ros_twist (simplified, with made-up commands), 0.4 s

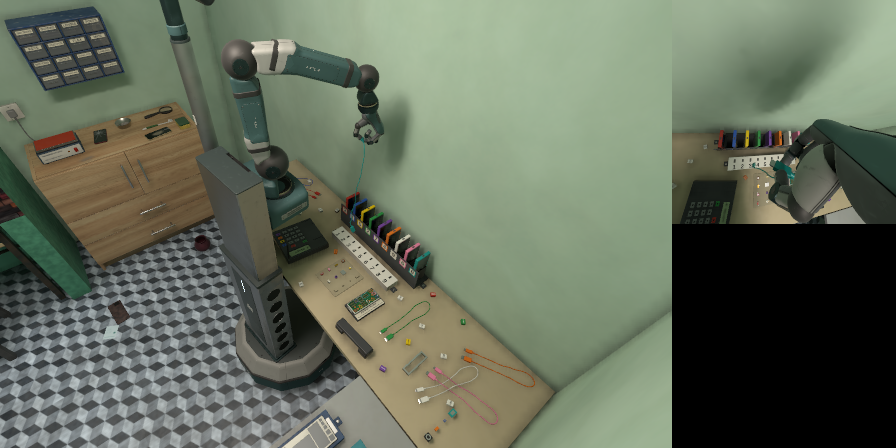R 337 -146 557, -29 38 -88, 60 -64 -48, 0, tips 17 34 106, 19 54 108, 7 45 63. Base. Camera -452 -838 1249, 48 49 -73, 73 -69 1

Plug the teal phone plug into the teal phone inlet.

twist: {linear: {x: -0.009, y: 0.005, z: 0.000}, angular: {x: 0.00, y: 0.03, z: 0.18}}
gripper: {position: 0.000}
thumb: {thumb_x: 0.000, thumb_y: 0.000, thumb_z: 0.000}
index: {index_x: 0.000, index_y: 0.000, index_z: 0.000}
middle: {middle_x: 0.000, middle_y: 0.000, middle_z: 0.000}
cmd_vel: {linear: {x: 0.000, y: 0.000}, angular: {z: 0.000}}
